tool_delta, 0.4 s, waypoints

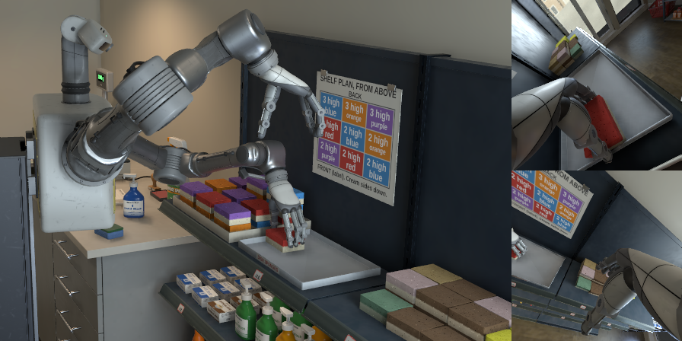R 76 317 1582, 0 100 0, 95 0 30, 104, tips 9 -10 133, 25 112 135, 7 113 135, -11 113 131. L 93 697 2003, 2 100 6, -48 -4 88, 100, tips 9 8 133, 25 -110 135, 7 -106 136, -11 -110 131. Base. Camera 733, 1 25 97, 100 -3 0

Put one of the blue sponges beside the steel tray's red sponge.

R501501500500500500500 L493511451501500499503t500504499i500496498m500493499r500495499 B500500500
